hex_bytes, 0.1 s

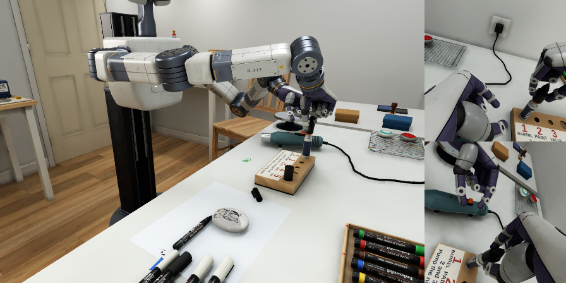R 281 221 722, 1 100 1, 72 -1 70, 9, tips 15 30 124, 15 62 125, 6 45 63, -10 43 56, -22 42 51. L 283 229 830, -16 64 -75, -98 0 21, 11, tips 15 -28 124, 15 -65 125, 6 -44 74, -10 -41 66, -21 -39 60. Base. Camera 350, 0 35 94, 100 0 0

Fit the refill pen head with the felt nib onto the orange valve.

81B7F78087C273A7FDFFF800800800800800800800800800800800800800800800800800800800800800E08800800800800800800800800800800800800800800800800800800
